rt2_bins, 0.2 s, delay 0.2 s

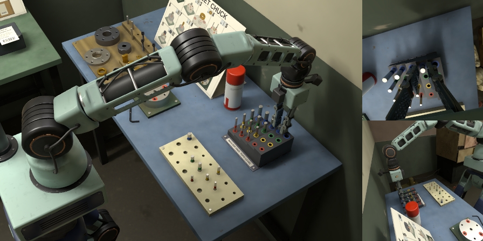R 682 -88 75, 1 1 -100, 0 -100 -1, 22. Base. Camera -52 -704 1080, 35 58 -74, 85 -52 -1

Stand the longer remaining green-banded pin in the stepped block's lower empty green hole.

0 124 128 145 128 128 128 215 128 128 128
